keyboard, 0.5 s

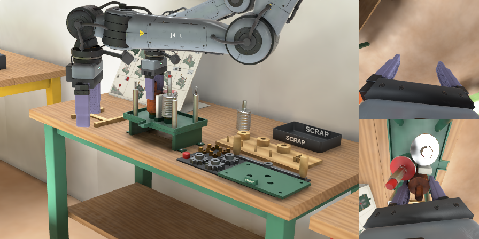R -75 517 1970, 0 100 0, -45 0 -89, 50. L -197 392 1296, 0 100 0, -9 0 -100, 94. Camera 673, 1 29 96, 100 -2 0

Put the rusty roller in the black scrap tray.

R> a3 r45 w1 x11
